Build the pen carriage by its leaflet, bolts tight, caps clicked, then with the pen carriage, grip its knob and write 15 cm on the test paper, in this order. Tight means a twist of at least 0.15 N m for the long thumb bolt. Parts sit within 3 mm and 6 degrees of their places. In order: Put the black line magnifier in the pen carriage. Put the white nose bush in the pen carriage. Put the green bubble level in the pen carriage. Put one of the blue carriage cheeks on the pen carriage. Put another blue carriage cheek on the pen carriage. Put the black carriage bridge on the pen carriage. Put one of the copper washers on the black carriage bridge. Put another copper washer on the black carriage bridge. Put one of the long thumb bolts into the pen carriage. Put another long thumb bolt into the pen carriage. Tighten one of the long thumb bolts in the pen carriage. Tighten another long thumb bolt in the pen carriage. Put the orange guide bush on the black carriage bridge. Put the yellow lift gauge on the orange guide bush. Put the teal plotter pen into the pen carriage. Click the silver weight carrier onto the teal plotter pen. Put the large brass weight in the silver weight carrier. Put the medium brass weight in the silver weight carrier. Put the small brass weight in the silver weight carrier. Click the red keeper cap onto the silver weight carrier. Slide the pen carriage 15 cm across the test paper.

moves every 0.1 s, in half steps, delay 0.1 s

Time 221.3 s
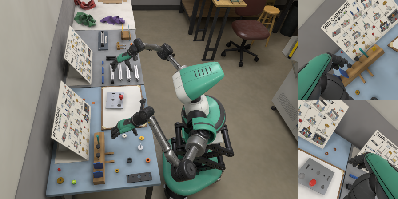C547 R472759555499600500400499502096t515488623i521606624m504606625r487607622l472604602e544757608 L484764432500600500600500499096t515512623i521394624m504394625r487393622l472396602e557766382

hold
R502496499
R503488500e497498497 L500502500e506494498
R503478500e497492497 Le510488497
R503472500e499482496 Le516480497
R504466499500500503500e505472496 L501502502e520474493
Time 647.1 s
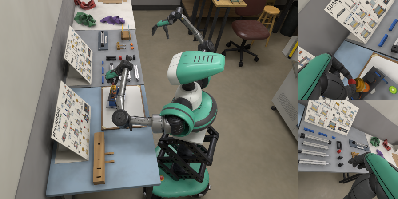C547 R536739634500600500408500538096t515488623i521606624m504606625r487607622l472604602e619749614 L456778542500600500595500468004t516468625i516442626m506455563r490457556l478458551e478764455

L500504500
hold
L502502499
hold
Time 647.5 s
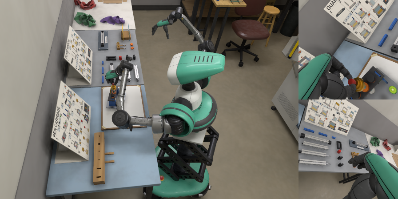C547 R536739634500600500408500538096t515488623i521606624m504606625r487607622l472604602e619749614 L456778542500600500595500468004t516468625i516442626m506455563r490457556l478458551e478764455

hold
L500500500
hold
hold
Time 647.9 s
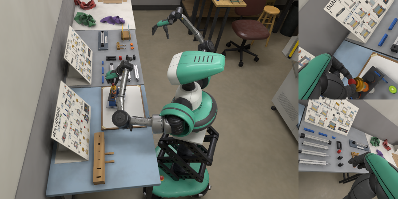C547 R536739634500600500408500538096t515488623i521606624m504606625r487607622l472604602e619749614 L456778542500600500595500468004t516468625i516442626m506455563r490457556l478458551e478764455

L497502497
L496504495t501488496i502511496
L496504495t500496499i500504499
Lt500501500i500499500
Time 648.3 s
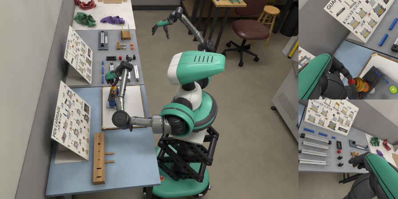C547 R536739634500600500408500538096t515488623i521606624m504606625r487607622l472604602e619749614 L456779541500600500595500468004t516468625i516442626m506455563r490457556l478458551e478764454

Lt500502500i500499500
Lt500502500i500498500
Lt500502500
Lt500505500i499493500m500500502r500501501l500501501
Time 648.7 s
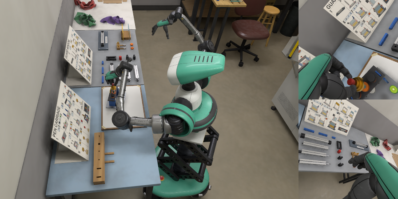C547 R536739634500600500408500538096t515488623i521606624m504606625r487607622l472604602e619749614 L456779541500600500595500468008t516470625i516440626m506455563r490457556l478458551e478765454

Lt500503500m500499504r500503503
Lm500501506r500502506l501502505
Lt500499500i500499500m500501503r500501504l501501503
L500496500m500502505r500500503l501501505
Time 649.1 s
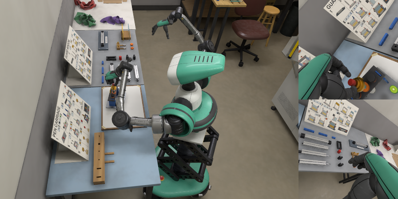C547 R536739634500600500408500538096t515488623i521606624m504606625r487607622l472604602e619749614 L456779541500600500595500468014t516473625i515433626m507456568r490460561l478460555e478765454

L500486500t499499500m500501505r500500502l500501504
L502476499501500502500m500500505r500500502l500501504
L506476498506500510500r500500502l500500502
L509482495513500518500r500500502
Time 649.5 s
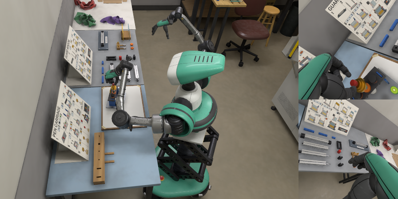C547 R536739634500600500408500538096t515488623i521606624m504606625r487607622l472604602e619749614 L456775541498600502595503468012t515472625i515434626m507456574r490460564l478461559e478763454

L510488494515500524500r500500502l501500501
L513488494518500527500r500500502
L513488494518500524500
L512490495517500523500
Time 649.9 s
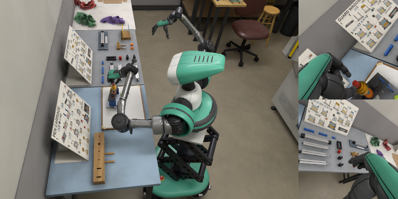C547 R536739634500600500408500538096t515488623i521606624m504606625r487607622l472604602e619749614 L458773540480597513592523469012t515472625i515434626m507456574r490460566l479461560e478766448

L507494496511500517500
L506496498508500512500
L504496499504500505500
hold
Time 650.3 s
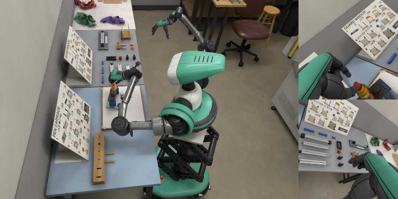C547 R536739634500600500408500538096t515488623i521606624m504606625r487607622l472604602e619749614 L458772540471594519590533471012t515472625i515434626m507456574r490460566l479461560e478767446

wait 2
Li500499500
Lt515493500i499487500m499501504r500500501
Lt539476491i499464497m498491530r500500517l500501504
Lt549458476i503440484m496449551r497473548l496493529
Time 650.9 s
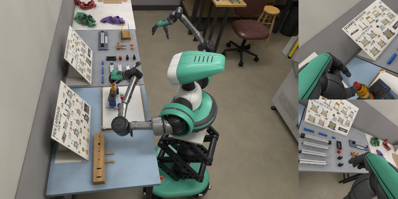C547 R536739634500600500408500538096t515488623i521606624m504606625r487607622l472604602e619749614 L459772540472594519590533471013t518471625i515431626m506457575r490460566l479461560e478767446

Lt535446461i510443477m497404531r493421546l487459544
Lt503444456i509463477m500406499r493402515l479423522
Lt490464470i508483485r496424483l483428498
Lt488484488i504496496r500477488l496458483
